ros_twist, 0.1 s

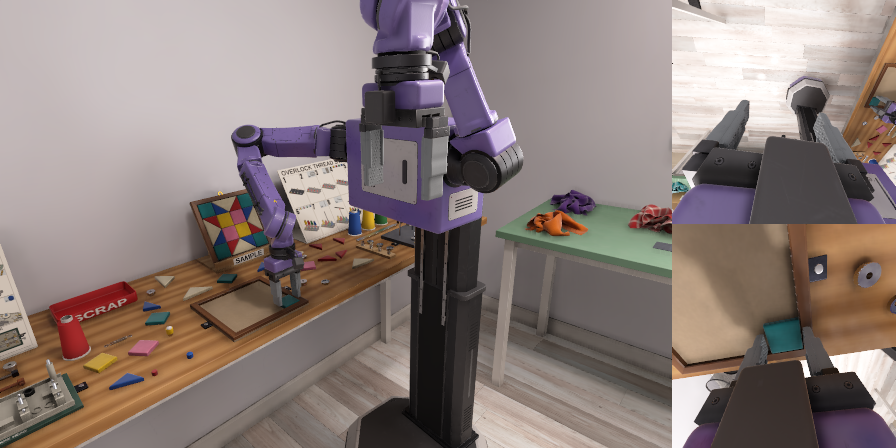R 358 -158 29, 0 0 -100, -99 -12 0, 52. L 450 363 450, 0 0 -100, 0 -100 0, 94. Base. Camera 822 731 577, -55 -77 -33, -80 60 -5

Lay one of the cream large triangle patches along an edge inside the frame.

right_twist: {linear: {x: 0.049, y: -0.081, z: 0.112}, angular: {x: 0.00, y: 0.00, z: 0.00}}
right_gripper: {position: 0.052}
left_twist: {linear: {x: 0.000, y: 0.000, z: 0.000}, angular: {x: 0.00, y: 0.00, z: 0.00}}
left_gripper: {position: 0.094}
cmd_vel: {linear: {x: 0.000, y: 0.000}, angular: {z: 0.00}}
